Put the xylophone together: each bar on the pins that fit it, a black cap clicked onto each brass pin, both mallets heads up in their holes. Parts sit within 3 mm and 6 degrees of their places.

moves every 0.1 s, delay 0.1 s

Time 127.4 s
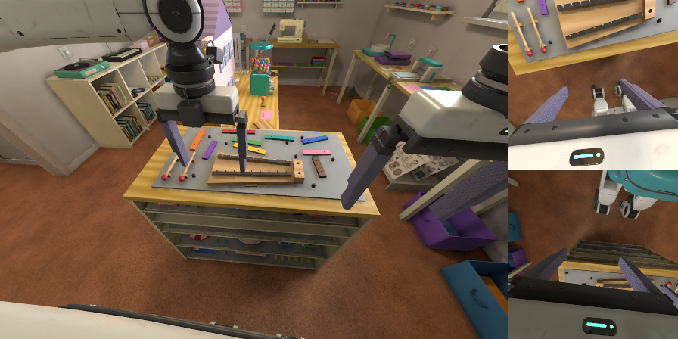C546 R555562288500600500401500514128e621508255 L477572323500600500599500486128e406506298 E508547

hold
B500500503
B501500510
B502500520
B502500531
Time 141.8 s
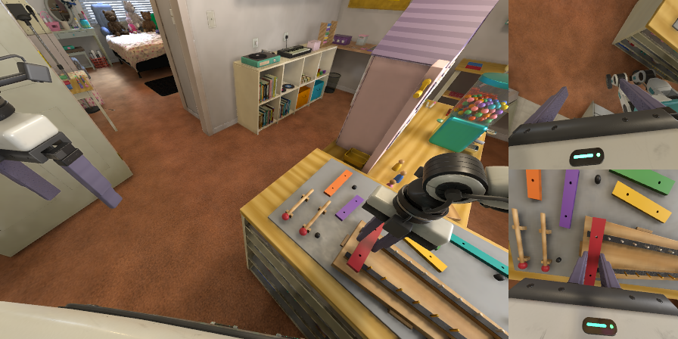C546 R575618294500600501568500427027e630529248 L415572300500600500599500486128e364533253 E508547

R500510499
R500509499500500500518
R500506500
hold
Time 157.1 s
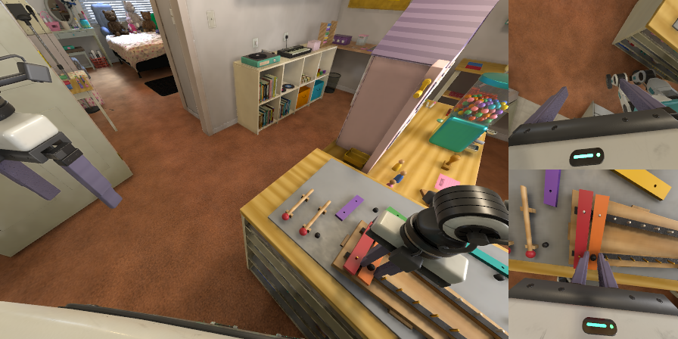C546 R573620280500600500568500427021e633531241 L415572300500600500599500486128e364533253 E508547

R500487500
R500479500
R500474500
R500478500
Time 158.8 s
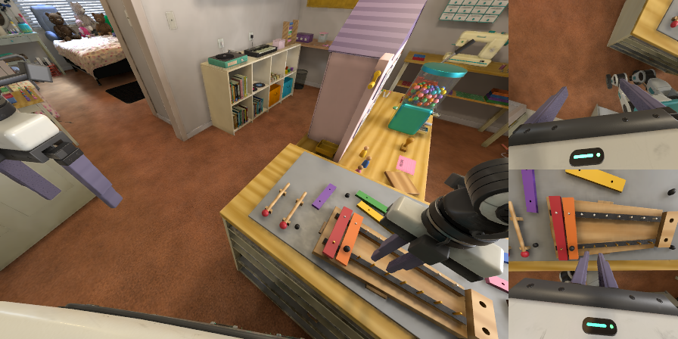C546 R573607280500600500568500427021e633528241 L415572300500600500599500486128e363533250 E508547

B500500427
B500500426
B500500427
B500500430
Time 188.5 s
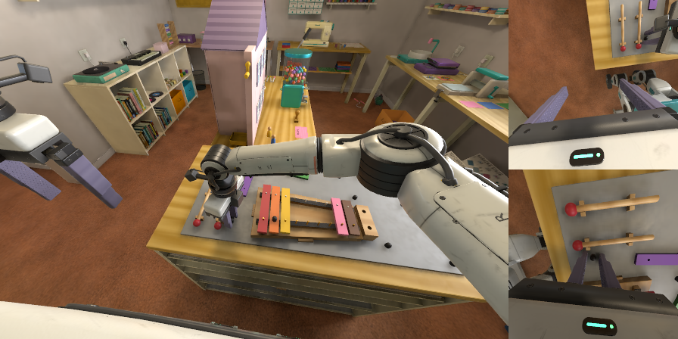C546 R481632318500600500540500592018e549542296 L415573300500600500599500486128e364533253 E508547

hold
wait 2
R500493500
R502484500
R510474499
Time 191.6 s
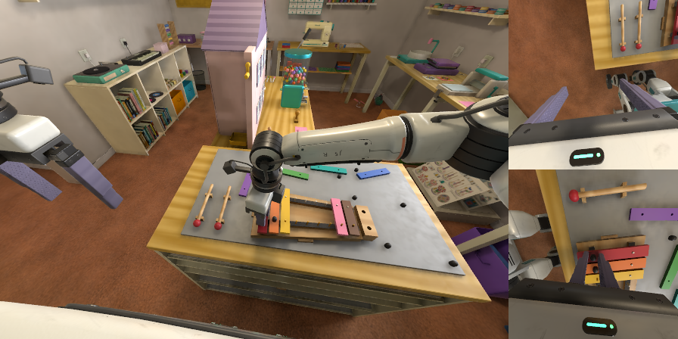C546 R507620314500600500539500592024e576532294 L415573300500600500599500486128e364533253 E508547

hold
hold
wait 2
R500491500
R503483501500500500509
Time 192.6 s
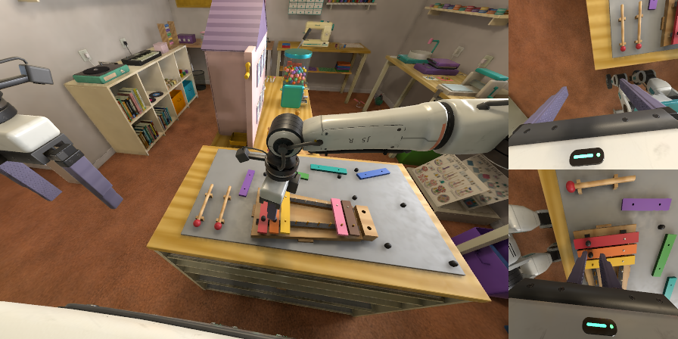C546 R517612315500600500539500592030e584527292 L415573300500600500599500486128e364533253 E508547

R554499508e540496479
R554500508
R553499508
R553500508
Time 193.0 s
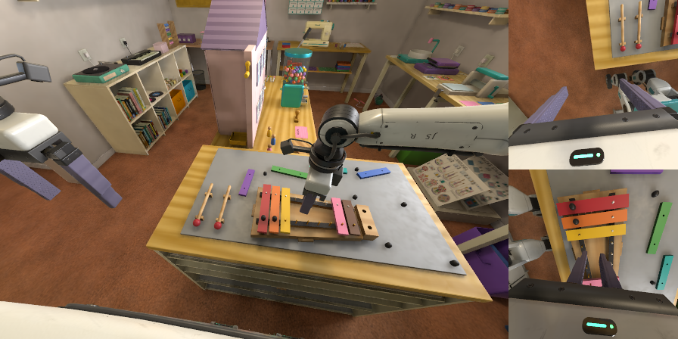C546 R541610319500600500540500592030e602525282 L415572300500600500599500486128e364533253 E508547

R553501508
R554501508
R554500508
R553500507e519501478
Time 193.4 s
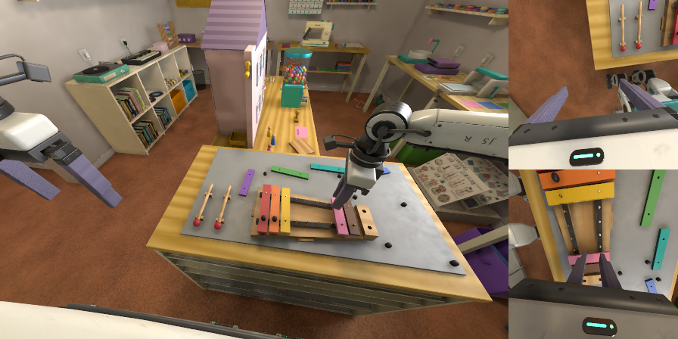C546 R565610322500600500539500592030e615527271 L415572300500600500599500486128e364533253 E508547

R553500508e517500478
R553500509e514503481
R554500508e512502482
R554500508
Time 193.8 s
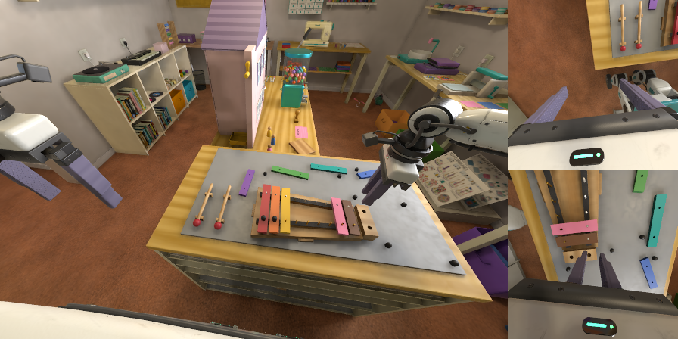C546 R589610325500600500539500592030e623528261 L415572300500600500599500486128e364533253 E508547

R553500508
R552501508
R552505508
R551511508
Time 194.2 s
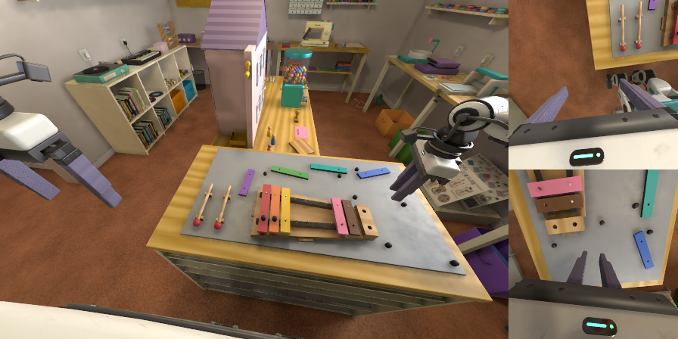C546 R613610329500600500540500592030e626530256 L415572300500600500599500486128e364533253 E508547

R545520507
R536527506
R522526504
R510520502
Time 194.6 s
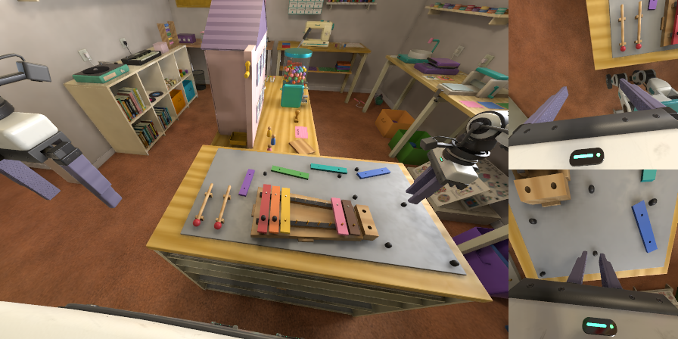C546 R630618331500600499540501592030e626535258 L415572300500600500599500486128e364533253 E508547

R503511501
hold
hold
hold
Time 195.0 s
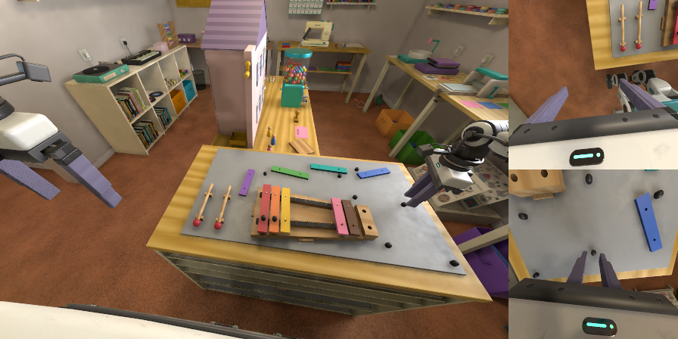C546 R633624332500600500539500592030e625537259 L415572300500600500599500486128e364533253 E508547

R499508501
R499516501
R500517501
R500514500
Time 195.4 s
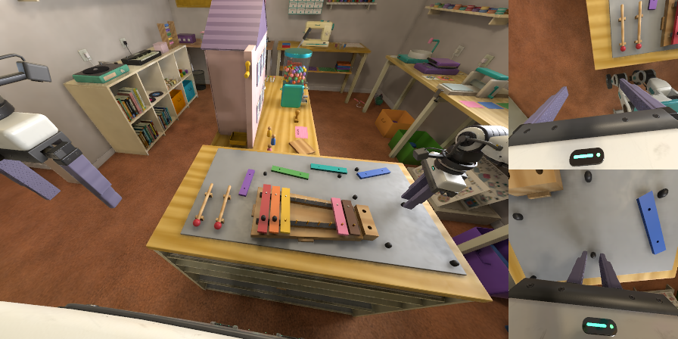C546 R632628332500600500539500592030e624539260 L415572300500600500599500486128e364533253 E508547

R500508500
R500503500
hold
R500500500500500500470
hold
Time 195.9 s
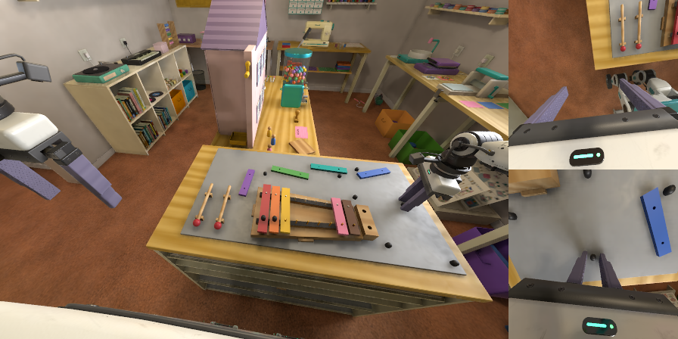C546 R632631332500600500540500592030e624541261 L415572300500600500599500486128e364533253 E508547

hold
hold
hold
hold
hold
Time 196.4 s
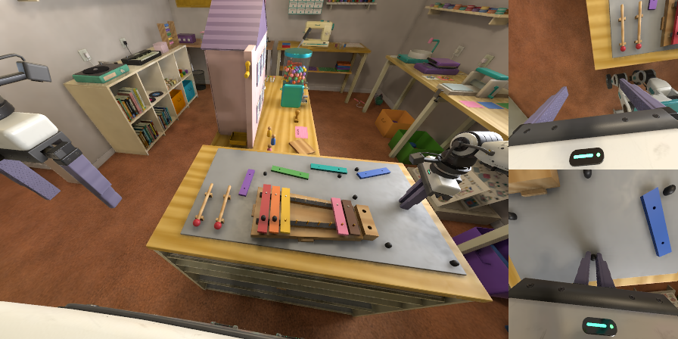C546 R632631332500600500540500592014e624541261 L415572300500600500599500486128e364533253 E508547

hold
R500492500
R498483500e502488497
R488474498
R478468496
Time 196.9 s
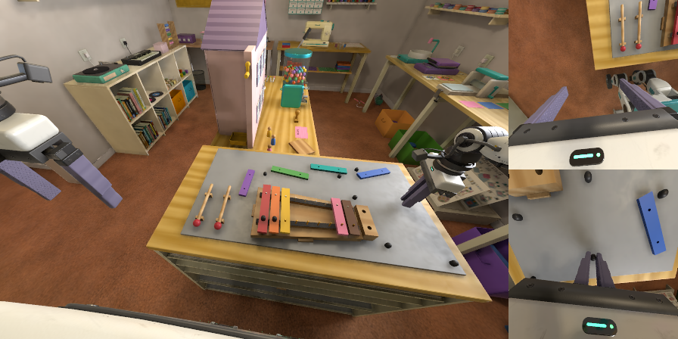C546 R631627332500600500540500592014e624539260 L415573300500600500599500486128e364533253 E508547

R468469493
R459473492
R453483491
R450492490
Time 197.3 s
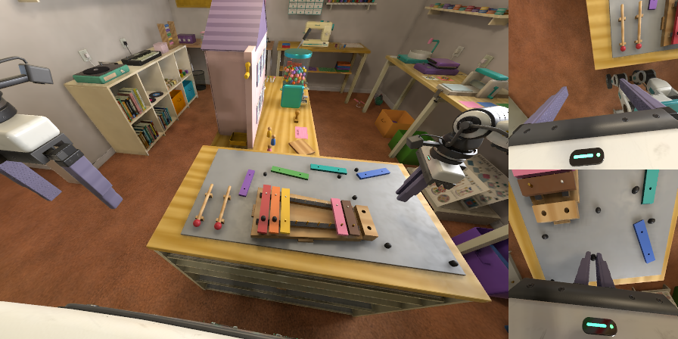C546 R616614329501600501540499592014e627532256 L415573300500600500599500486128e364533253 E508547

R449497491
R449500491e494495509
R449501490e492495512
R448500490e491495513
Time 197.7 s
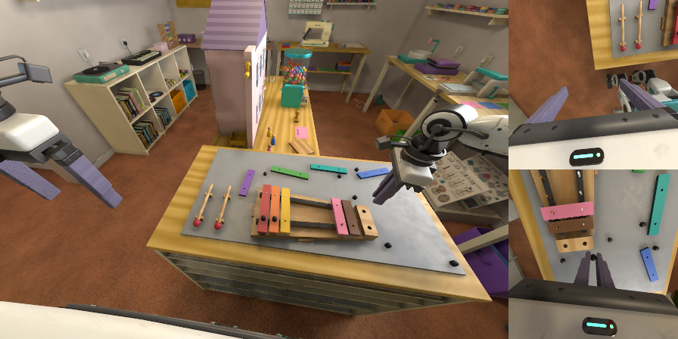C546 R593612325501600500540499592014e625529258 L415572300500600500599500486128e364532253 E508547

R448499491
R449500491
R449500490
R449500490
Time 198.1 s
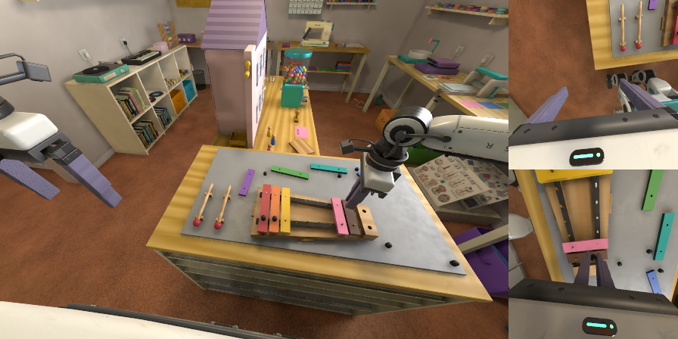C546 R570612321501600500540500592014e620528266 L415572300500600500599500486128e364533253 E508547

R449501490
R449501491500500501500e476496523
R449500491e473495523
R449500491e468497524
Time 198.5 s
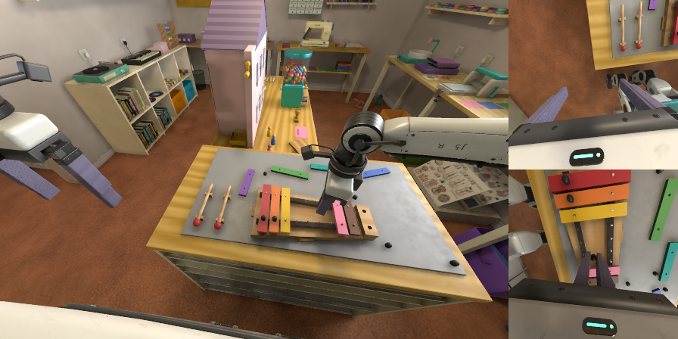C546 R547612316501600500540500592014e610527276 L415572300500600500599500486128e364533253 E508547

R452502491
R457504492
R470507495
R484508497
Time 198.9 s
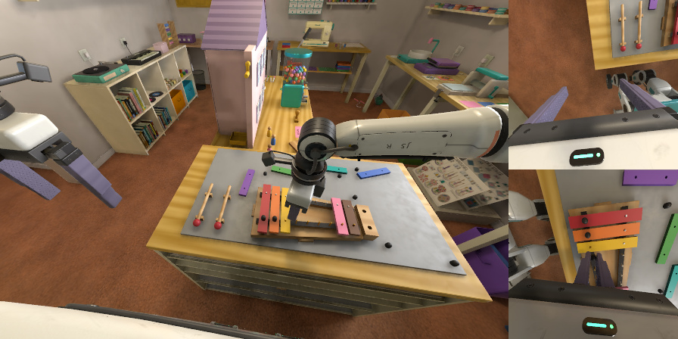C546 R527614313501600500540500592014e595526286 L415572300500600500599500486128e364533253 E508547

R494506499
R498502500
hold
R500500500
hold
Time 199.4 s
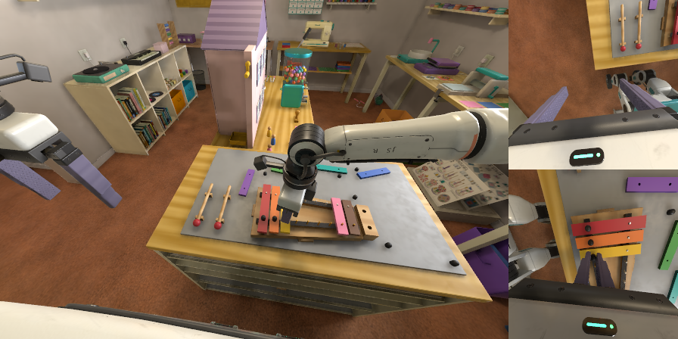C546 R524616312500600500540500592014e592528288 L415572300500600500599500486128e364533253 E508547

hold
R500504500
R499508500
R499509500
R500508500500500500510
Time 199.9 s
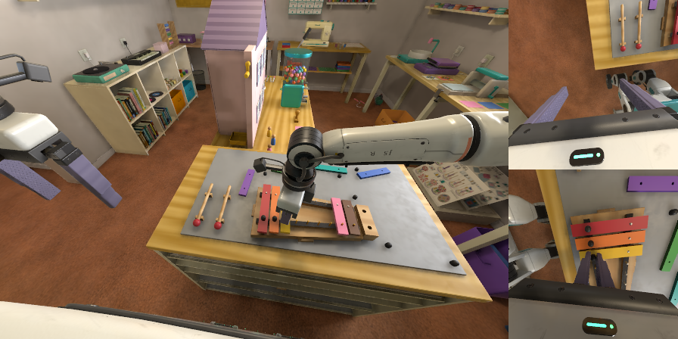C546 R523618312500600500540500592014e592529289 L415572300500600500599500486128e364533253 E508547

R500506500500500500507
hold
hold
hold
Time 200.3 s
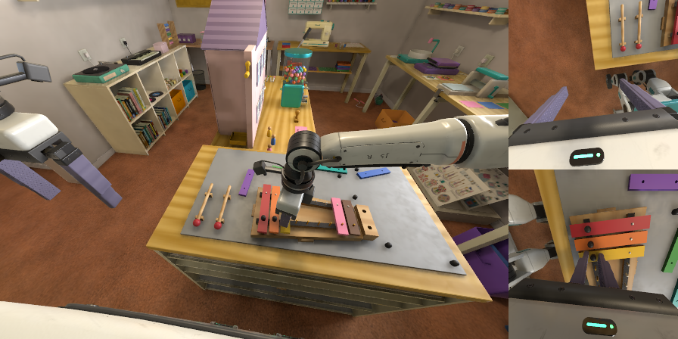C546 R523620312500600500540500592023e591530289 L415572300500600500599500486128e364533253 E508547

hold
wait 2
R501492500
R503485500500500500509
R517485497
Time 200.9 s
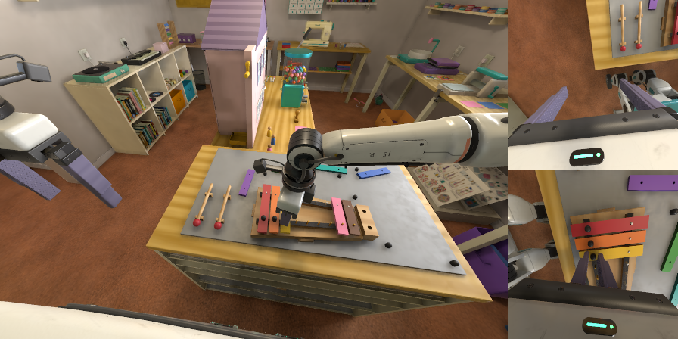C546 R524617312500600500540500592021e592529289 L415572300500600500599500486128e364533253 E508547

R533489493
R545493491
R550497490e541497470
R551500490e539498467
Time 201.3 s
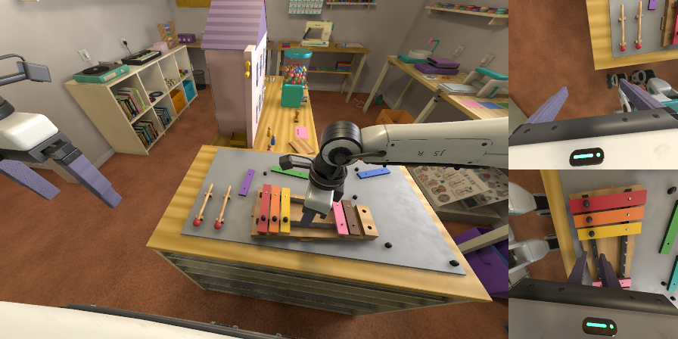C546 R537613310500600500540500592030e604527281 L415572300500600500599500486128e364533253 E508547

R551500490e537501464
R552500490e533502462
R552501490e530502460
R551500490
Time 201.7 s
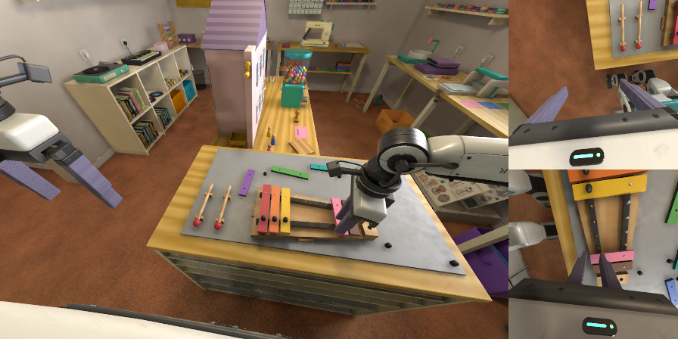C546 R563613305500600500540500592030e621527265 L415572300500600500599500486128e364533253 E508547

R551500490
R552503491
R551507491
R545515491
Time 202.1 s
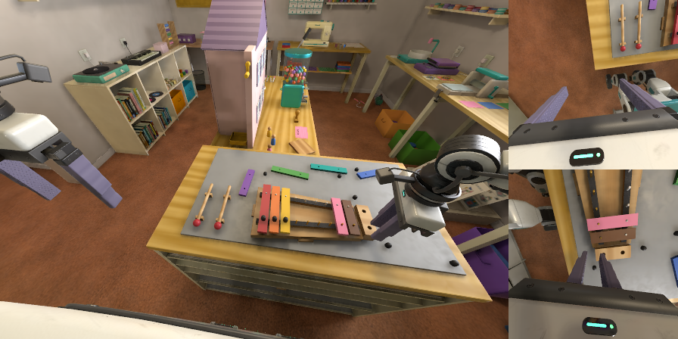C546 R586614300500600500540500592030e631530245 L415572300500600500599500486128e364533253 E508547

R537521493
R523521495
R510518498
R503510499
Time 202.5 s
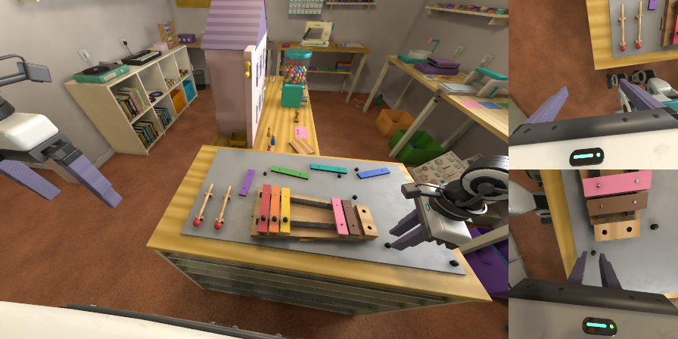C546 R599622297500600500540500592030e635534234 L415572300500600500599500486128e364533253 E508547

hold
R500500500
hold
R500501501
R500508501
R500515500e498500506
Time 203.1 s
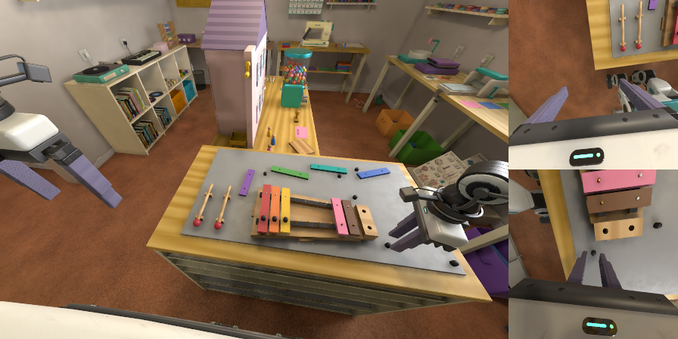C546 R600624297500600500540500592030e635535234 L415572300500600500599500486128e364533253 E508547

R500517500
R500514501
R500509500
hold
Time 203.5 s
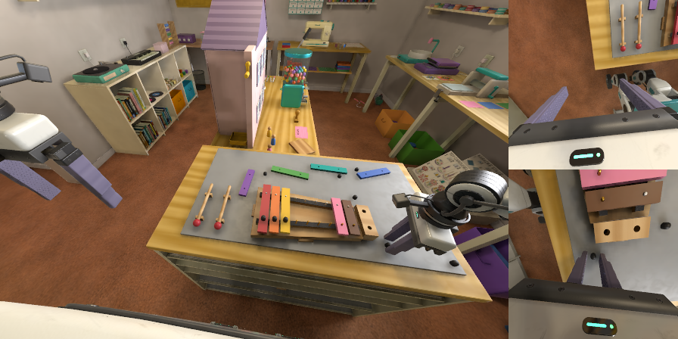C546 R600631297500600500540500592030e634535237 L415572300500600500599500486128e364533253 E508547

hold
R500500500500500500470
hold
hold
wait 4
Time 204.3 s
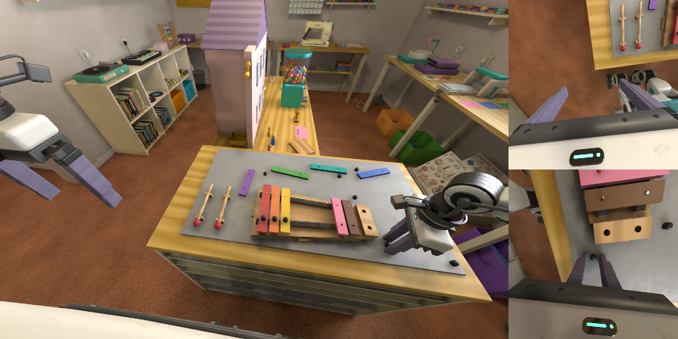C546 R600632297500600500540500592030e634536237 L415572300500600500599500486128e364533253 E508547

hold
hold
hold
R500492500
R499484500
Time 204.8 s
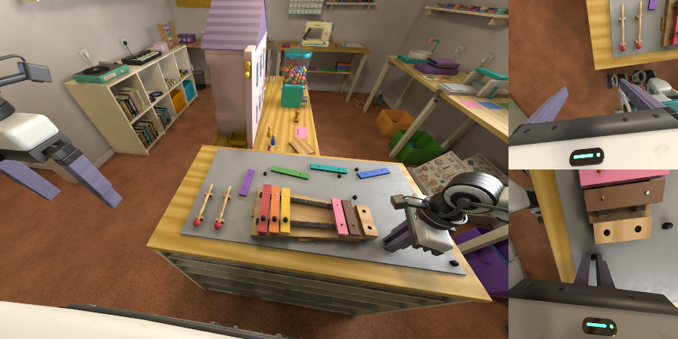C546 R600631297500600500540500592014e634536237 L415572300500600500599500486128e364533253 E508547

R491476503
R482470506
R472469509
R464472512e491486527
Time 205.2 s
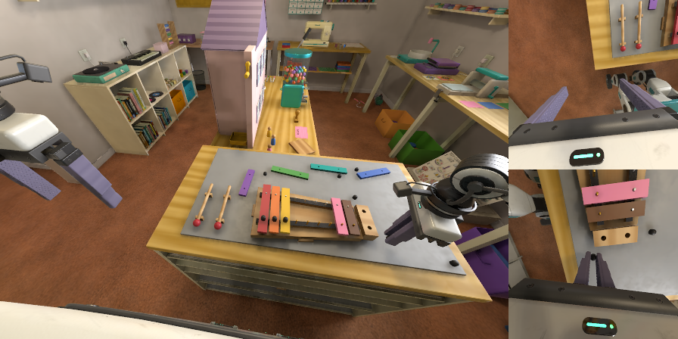C546 R594620299500600500540500592014e634533237 L415572300500600500599500486128e364533253 E508547

R459481514e487486534
R456491514e484491537
R456499514e481495538
R461504512e481495533
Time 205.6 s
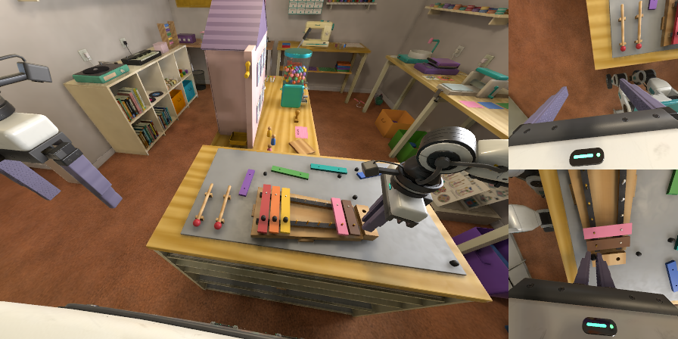C546 R576613305501600500540500592014e628528252 L415572300500600500599500486128e364533253 E508547

R474507509e486499522
R486508505
R495506502
R499503500
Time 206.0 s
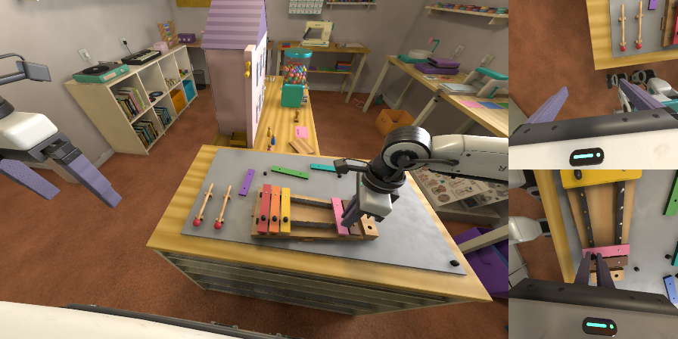C546 R565615309500600500540500592014e622527263 L415572300500600500599500486128e364533253 E508547

hold
R500500500
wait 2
R500504500
R500508500
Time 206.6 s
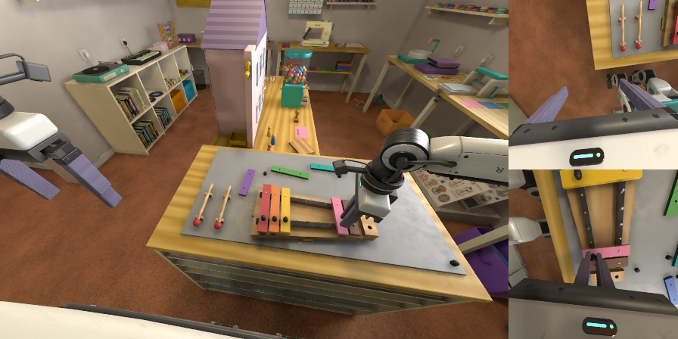C546 R565616309500600500540500592014e622528263 L415572300500600500599500486128e364533253 E508547

R500509500
R500508500500500500510
R500505500500500500507
hold
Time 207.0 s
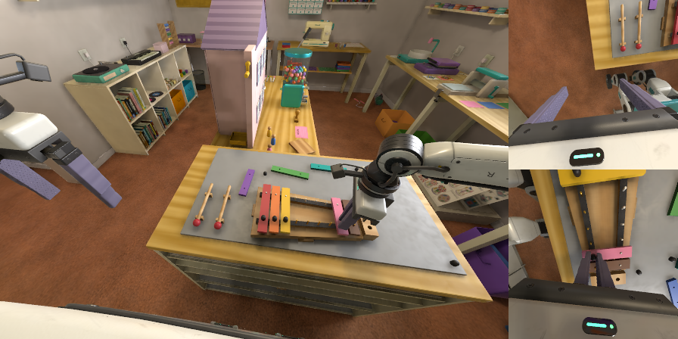C546 R565619309500600500540500592014e621529264 L415572300500600500599500486128e364533253 E508547

hold
hold
hold
hold
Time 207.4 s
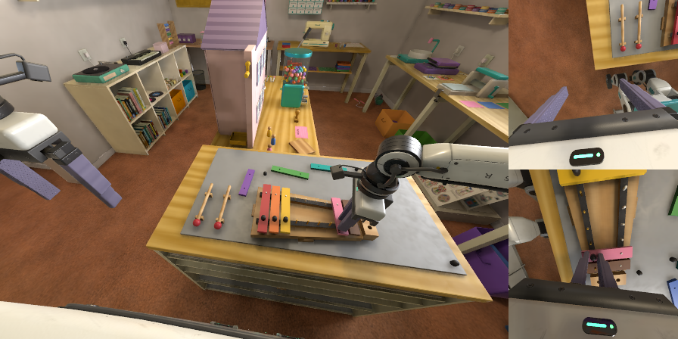C546 R565620309500600500540500592021e621530264 L415572300500600500599500486128e364533253 E508547

hold
R500492500
R502485499500501500509
R512481496500506500500
R523481493499511499500
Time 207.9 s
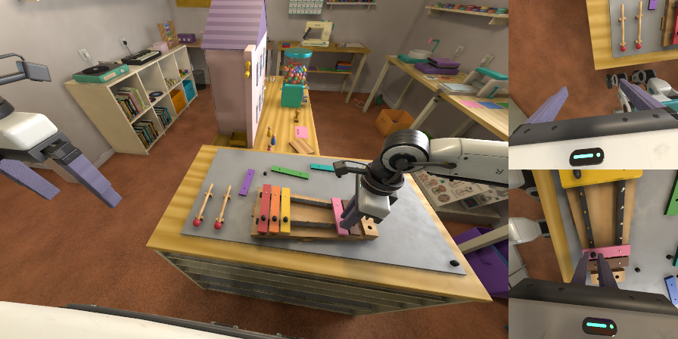C546 R566615308500600500541500591021e622528263 L415572300500600500599500486128e364533253 E508547

R534486489499514498500
R541492486499517498500
R546497485498518498500e516502466
R547499485498517498500e514504466
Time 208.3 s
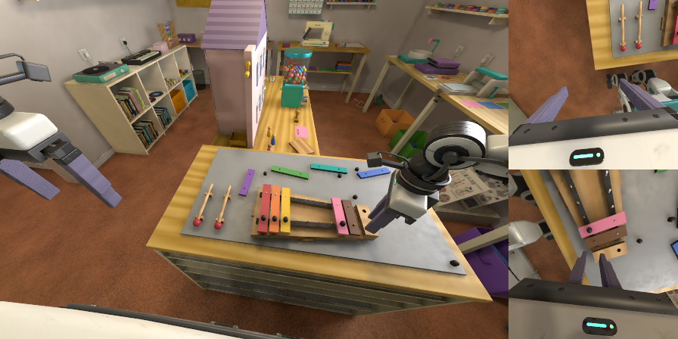C546 R580610304502600499559500581030e629528251 L415572300500600500599500486128e364533253 E508547

R547500485498517498500e512506466
R548500484498517498500e510507466
R548500484498517498500e507508470
R547500485498517498500
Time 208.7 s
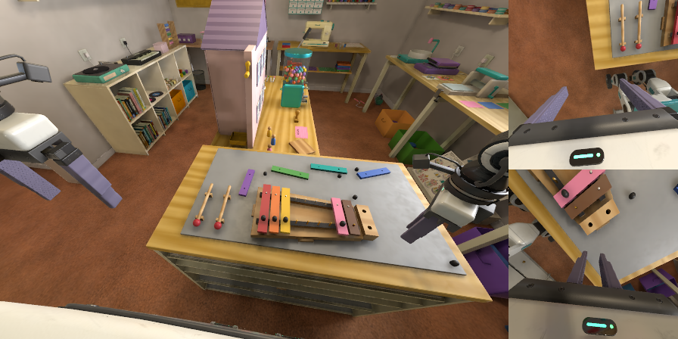C546 R604610296503600495580500560030e634530235 L415572300500600500599500486128e364533253 E508547

R547501485498517498500
R546502485497517498500
R543508485497517498500
R539514487498517498500
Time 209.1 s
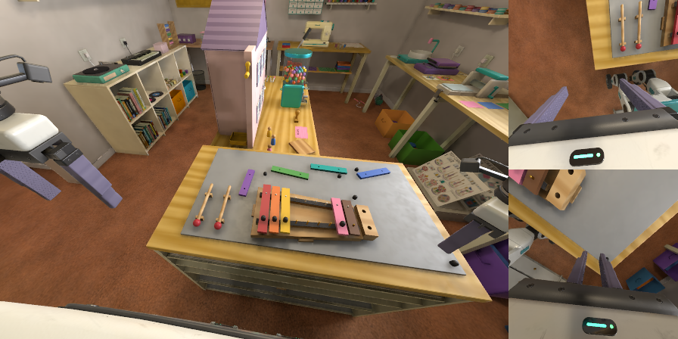C546 R624611289503599490593501536030e636534223 L415572300500600500599500486128e364533253 E508547

R533520489498516499500
R526524491498514499500
R516522495499509499500
R507517498500504499500
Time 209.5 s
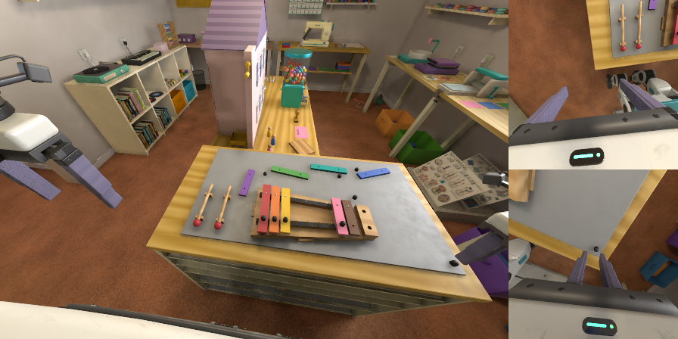C546 R638620284501599486599501514030e636536220 L415572300500600500599500486128e364533253 E508547

R502509500500502499500
hold
R500500500
hold
R500501500
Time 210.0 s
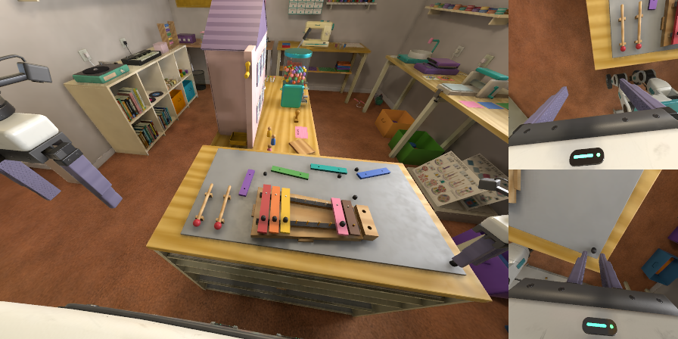C546 R639624284502599486599500511030e636537221 L415572300500600500599500486128e364533253 E508547

R500508501
R501515501
R501517501
R500514500
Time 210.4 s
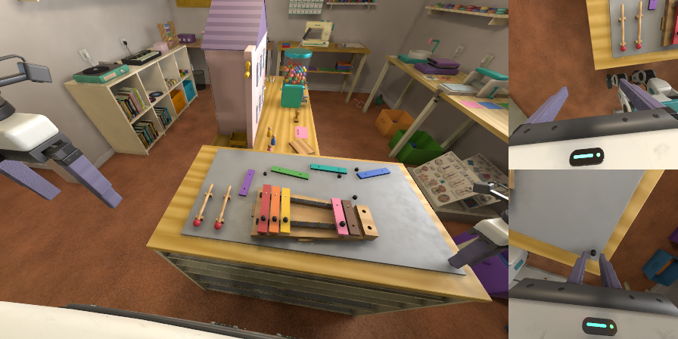C546 R639628284502599486599500511030e636537222 L415572300500600500599500486128e364533253 E508547

R500508500
hold
hold
R500500500500500500470
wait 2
